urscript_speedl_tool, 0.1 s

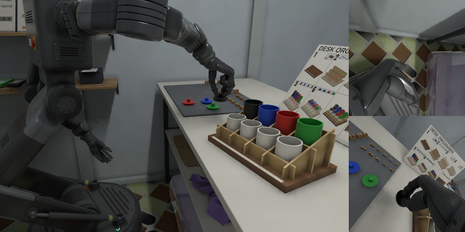R 163 221 836, 3 100 2, 97 -4 23, 7, tips 15 35 124, 24 57 126, 5 58 125, -10 42 56, -22 42 51. L -376 681 1220, 81 48 -32, 22 -77 -60, 96, tips 15 12 123, 21 -106 124, 4 -106 125, -13 -107 122, -28 -104 102. Base. Camera 1091, 0 34 94, 100 1 0

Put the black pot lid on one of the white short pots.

speedl(in_tool([-0.138, 0.001, -0.065, 0.02, 0.00, 0.70]), a=5) # right
rq_move(255) # right
set_thumb([0.000, 0.000, 0.000]) # right
set_index([0.000, 0.000, 0.000]) # right
set_middle([0.000, 0.000, 0.000]) # right
set_ring([0.000, 0.000, 0.000]) # right
set_little([0.000, 0.000, 0.000]) # right
speedl(in_tool([0.000, 0.000, 0.000, 0.00, 0.00, 0.00]), a=5) # left
rq_move(0) # left
set_thumb([0.000, 0.000, 0.000]) # left
set_index([0.000, 0.000, 0.000]) # left
set_middle([0.000, 0.000, 0.000]) # left
set_ring([0.000, 0.000, 0.000]) # left
set_little([0.000, 0.000, 0.000]) # left
set_base([0.000, 0.000, 0.00])
